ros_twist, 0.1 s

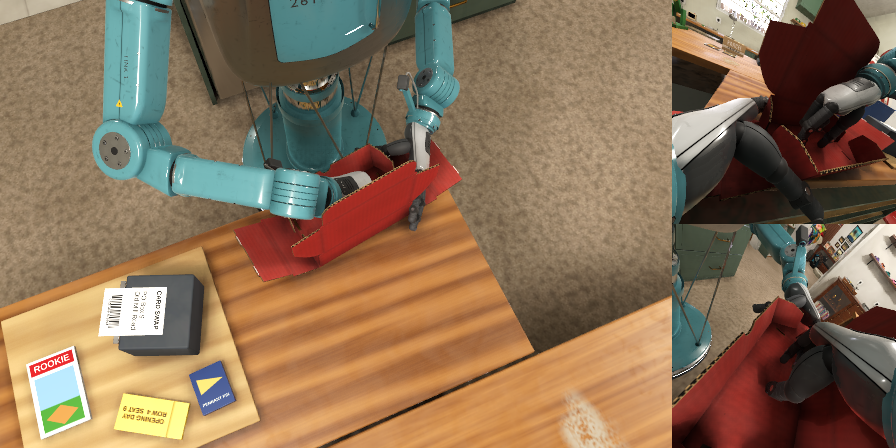R 428 -73 17, 0 0 -100, -12 99 0, 22, tips 15 21 124, 15 73 125, 7 43 75. L 407 -9 15, 12 -92 -37, -99 -11 -4, 96, tips 17 31 114, 26 -143 98, 4 -149 106. Base. Camera 784 -237 930, -34 13 -93, 37 93 -1

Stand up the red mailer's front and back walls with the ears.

right_twist: {linear: {x: 0.000, y: 0.000, z: 0.000}, angular: {x: 0.00, y: 0.00, z: 0.00}}
right_gripper: {position: 0.020}
right_thumb: {thumb_x: 0.000, thumb_y: 0.000, thumb_z: 0.000}
right_index: {index_x: 0.000, index_y: 0.000, index_z: 0.000}
right_middle: {middle_x: 0.000, middle_y: 0.000, middle_z: 0.000}
left_twist: {linear: {x: 0.000, y: 0.000, z: 0.000}, angular: {x: 0.00, y: 0.00, z: 0.00}}
left_gripper: {position: 0.096}
left_thumb: {thumb_x: 0.000, thumb_y: 0.000, thumb_z: 0.000}
left_index: {index_x: -0.008, index_y: 0.020, index_z: 0.023}
left_middle: {middle_x: 0.000, middle_y: 0.000, middle_z: 0.000}
cmd_vel: {linear: {x: 0.000, y: 0.000}, angular: {z: 0.00}}
